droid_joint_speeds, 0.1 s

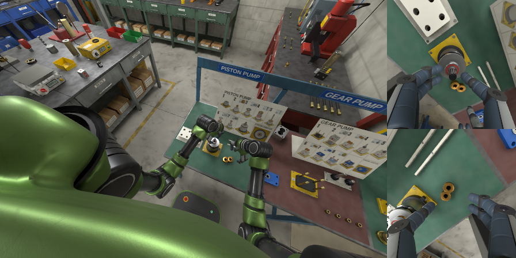R joints -12 -4 118 24 -81 145, 461 -96 956, 0 0 -100, -64 -77 0, 62, tips 0 -40 145, 12 39 147, -12 39 146. L joints -16 3 111 17 -75 159, 508 57 960, 1 -5 -100, 78 -63 4, 34, tips 0 26 146, 12 -25 146, -12 -25 147. Torso joints 709. Base. Camera 97 27 1700, 49 21 -85, 39 -92 0

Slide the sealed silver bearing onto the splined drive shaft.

[-0.01, 0.00, 0.00, 0.00, 0.00, 0.01, 0.51, 0.000, 0.000, 0.000, 0.000, 0.000, 0.000, 0.000, 0.000, 0.000, 0.47, -0.22, 0.29, 0.13, -0.17, -0.22, 0.71, 0.000, 0.000, 0.000, 0.000, 0.000, 0.000, 0.000, 0.010, -0.003, 0.000, 0.000, 0.000, 0.00]
